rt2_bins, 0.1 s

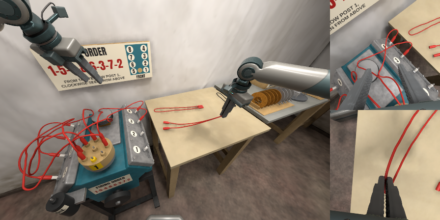R 587 -318 160, 10 0 -99, 93 35 10, 4. L 578 300 368, 47 -10 -88, -21 -98 0, 56. Base. Head 0 40. Camera 140 0 572, 76 0 -65, 0 -100 0

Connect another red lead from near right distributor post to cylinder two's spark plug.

0 124 118 110 128 130 128 255 128 128 128 128 128 128 143 128 128 128 128 128
